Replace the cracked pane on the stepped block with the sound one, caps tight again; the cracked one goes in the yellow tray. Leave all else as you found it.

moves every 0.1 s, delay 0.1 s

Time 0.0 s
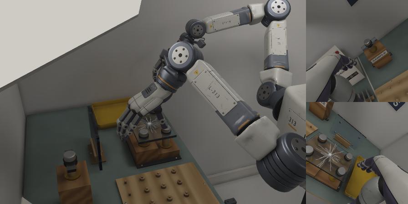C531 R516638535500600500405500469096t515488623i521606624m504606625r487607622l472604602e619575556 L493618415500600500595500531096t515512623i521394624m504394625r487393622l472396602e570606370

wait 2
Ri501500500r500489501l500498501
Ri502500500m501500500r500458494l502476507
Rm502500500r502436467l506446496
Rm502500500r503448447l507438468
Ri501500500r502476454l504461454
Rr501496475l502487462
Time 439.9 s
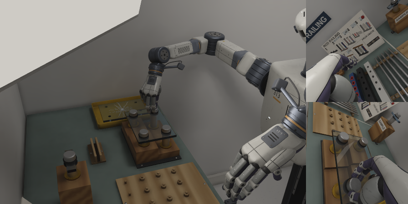C531 R500668525500600500451500413027t514525624i524566625m506567625r490541557l479541552e573624599 L552614364500600500595500531096t515512623i521394624m504394625r487393622l472396602e630613329

R500500500500551500500
R500500500500551500500r500501499
R500501500500552500500
R500500500500554500500
R500500500500556500500e463476481
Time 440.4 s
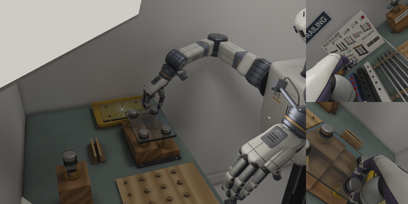C531 R500668525500600499401500486027t514525624i524566625m506567625r490542556l478542551e570623599 L552614364500600500595500531096t515512623i521394624m504394625r487393622l472396602e630613329

R500501500501560499500
R500500500501562499500e447464464
R500501500501564499500
R500500500501563499500e452470454
R500500500501564499500
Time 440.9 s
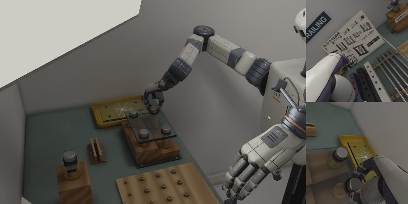C531 R500668525499600498428501569027t514525624i524566625m506567625r490542556l478542551e548609583 L552614364500600500595500531096t515512623i521394624m504394625r487393622l472396602e630613329

R500500500501564498500e464482456
R500501500501564498500t506516496e472481460
R500500500501552498500t504508499i499496499m500496499
R502500500501532499500t502499500i500501500m500499500e491490483
R503500500500501499500t503497500i499503500m500501500
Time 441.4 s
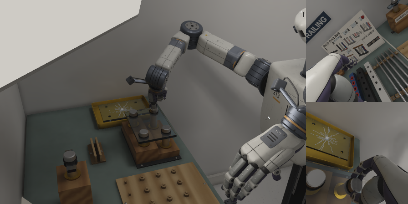C531 R499668525500600500517500598027t511525624i525566625m506569625r490542556l478542551e537602567 L552615364500600500595500531096t515512623i521394624m504394625r487393622l472396602e630613329

R502500500500469500500t501496500i500505500m499503500
R501500500500447500500t501493500i500510500m500507500r500499502l500499501
R500500500500439500500t502494500i499509500r500497503l501497503e526505533
R500500500500438500500t502497500i499505500r500498506l500498505
R500500500500438500500r500499504
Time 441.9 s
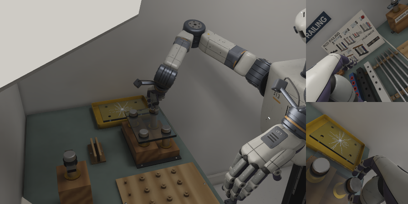C531 R499668525500600500445501583043t514518624i524576625m506576625r490540559l479539554e546604579 L552614364500600500595500531096t515512623i521394624m504394625r487393622l472396602e630613329

R501500500500438500500t501507500i500488500m500489500r500500507l500500506
R500500500500437500500t501503500i500499500m500499500
R500499501500449501500t501509499i499497499m500497499r500500502l501500502
R500499501500472501500t500503501i500495500m500499500r500500501l501500501
Ri500495500m500499500
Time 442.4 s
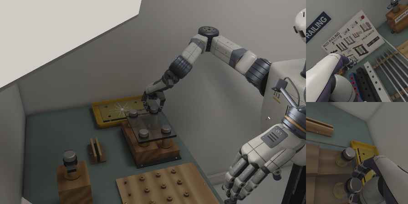C531 R500668525500600500401500515033t515524624i524572625m506572625r490540565l479539559e565618595 L552614365500600500595500531096t515512623i521394624m504394625r487393622l472396602e630613329

Rt500497500i500496500m500501500
Rt500503499i499499499m500499499
R500500501499504500500t501508498i499497499m500496499r500501498l500500498
R500500501499523500500t501513498i499495499m500493499r500500497
R500500500500545500500t501512498i500494499l501500497
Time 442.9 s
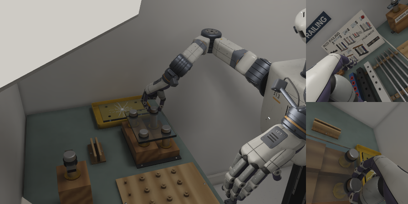C531 R500668525500600500401500515028t515525624i523568625m506569625r490540565l479539559e563617594 L552614364500600500595500531096t515512623i521394624m504394625r487393622l472396602e630613329

R499500499501559500500t501514497i499492498m500494498r500500497e450466461
R499500500501563500500t504517495i498490497m500493497r500500497l501501497
R499500500500563500500t508519495i498489497m499492497e457476455
R499499500500564500500t512522494i498489497m499492497r500500497l500500498
R499499499500564499500t515524492i498487496m499491497l500500498e470489462
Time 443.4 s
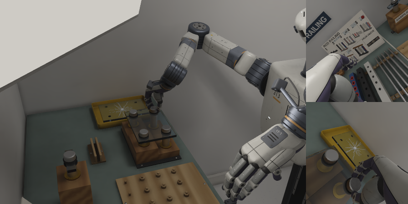C531 R500668525500600499455500589024t506528623i524567625m506566624r491540561l479540555e543605576 L552614364500600500595500531096t515512623i521394624m504394625r487393622l472396602e630612329

R498499499501559499500t516525492i497486496m500492497r500501497l500500498e478488467
R497499499501540499500t518524492l500501498
R496498499500519500500t520522493
Rt521518494i498487496m500496499r499501499l500501499
Rt521514496i498490497m500498500r499501499l500501499
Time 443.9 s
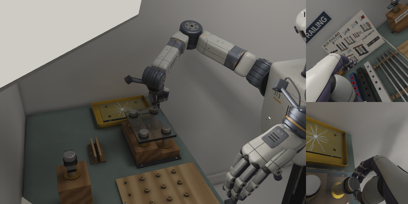C531 R501668525501600501520499598017t504532622i524567625m506562623r490541557l479541552e537602567 L552614364500600500595500531096t515512623i521394624m504394625r487393622l472396602e630613329

R494498500499501501500t520511497i498491497m499500500
Rt518509498i498492498m500501500r500501499l500501499
Rt508505499i499496499
Rt499502500i500499500m501499500r500500501l500499500
Rt499500500i500501500m500501500r500499501l500499501
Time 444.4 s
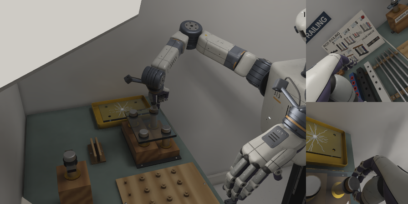C531 R501668525500600500520499598021t505530622i524568625m506564624r490542556l478542551e537602567 L552614364500600500595500531096t515512623i521394624m504394625r487393622l472396602e630613329

R496499500t500498500i500504500m500503500
Rt504489500i500510500m500510500r500500502l500500501
Rt510486501i500510500m501513501r500498503l501498503
Rt511487501i500505500m501513501r500499506l501499505
Rt507495501m500504501r500499504
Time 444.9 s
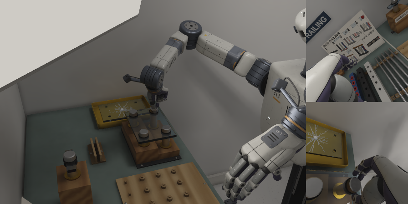C531 R500668525500600500520500598044t509518623i524578626m506576625r490540559l478540554e537602567 L552614364500600500595500531096t515512623i521394624m504394625r487393622l472396602e630613329

Rt503500501r500499503l500500503
Rt501502501r500500502l500500502
R500496500500497500500m500499500r500500502
R500488500500490500500l500500502
R502479501500480500500t501488500i500512500m500512500r500500502
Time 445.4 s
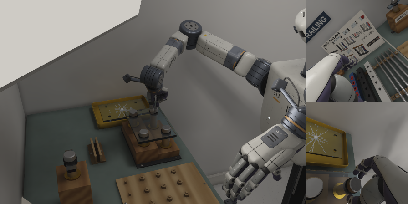C531 R500667525500600500518500598046t514516625i524577625m506578625r490540564l478539558e537601567 L552614364500600500595500531096t515512623i521394624m504394625r487393622l472396602e630613329

R505471502500469500500t501482500i500518500m500517500e517489517
R508468503500461500500r500501501e523490523
R511466503500455500500e529495530
R512467504500453500500e533504535
R512467504500451500500e536511537
